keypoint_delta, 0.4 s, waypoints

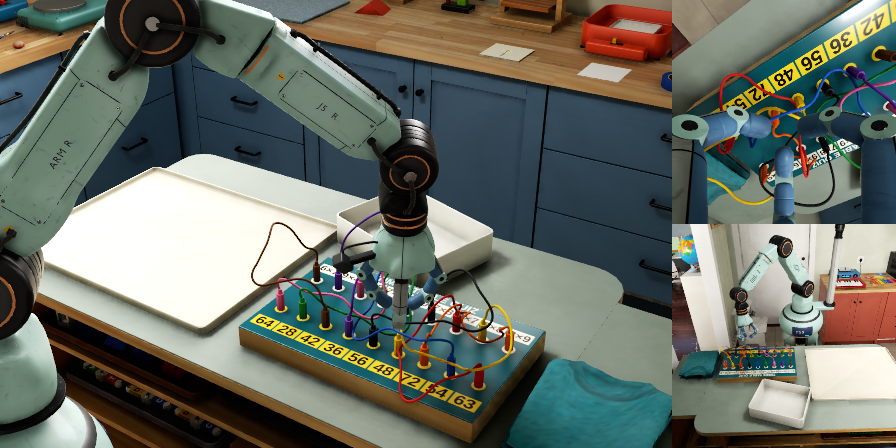R 74 726 1038, -2 99 10, 8 -10 99, 26, tips 0 -21 133, 18 11 133, -18 11 133. Base. Camera 1669, -1 49 87, 100 2 0

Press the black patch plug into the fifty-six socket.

R476525531511502513478494518t500500500i500500500m500500500 B500500500
